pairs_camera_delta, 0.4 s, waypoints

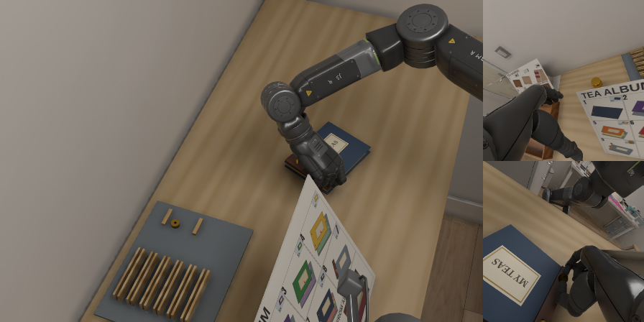R 172 44 1372, 2 63 78, 81 45 -38, 5, tips 17 33 106, 18 60 107, 7 45 63, -10 42 56, -22 42 51. L 50 317 769, 3 63 78, 99 -12 6, 96, tips 15 12 123, 21 -106 124, 4 -106 125, -13 -107 122, -28 -104 102. Base. Camera 1116, -2 -63 -78

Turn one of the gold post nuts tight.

R: position x=-2 y=-2 z=+2 rotation rx=+0.5 ry=+31.1 rz=+38.8 grip=-5 thumb thumb_x=+1 thumb_y=+8 thumb_z=-4 index index_x=+1 index_y=-8 index_z=-4 middle middle_x=+0 middle_y=+0 middle_z=+0 ring ring_x=+0 ring_y=+0 ring_z=+1 little little_x=+1 little_y=-1 little_z=+0 | L: position x=+0 y=+0 z=+0 | base forward=+0 left=+0 turn_left=+0.0
